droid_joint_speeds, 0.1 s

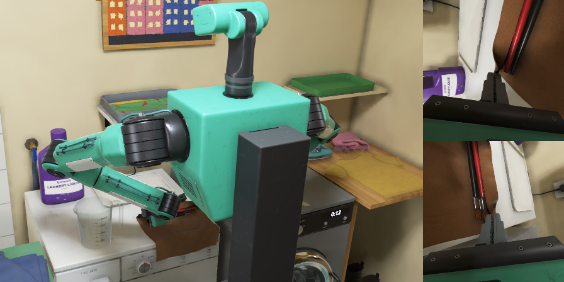R joints 57 50 -116 117 -33 -45 32, 479 -134 50, 71 47 -52, 59 -1 81, 3. L joints 66 21 -127 113 -4 -93 35, 488 79 49, 83 4 -55, -55 -3 -84, 2. Torso joints 802. Base. Camera -1005 691 991, 80 -47 -38, -49 -87 5

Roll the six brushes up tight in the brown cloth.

[-0.01, 0.02, 0.01, -0.01, -0.02, 0.03, 0.01, 0.95, 0.01, 0.01, 0.00, 0.00, 0.00, 0.01, 0.00, 1.00, 0.000, 0.000, 0.000, 0.00]
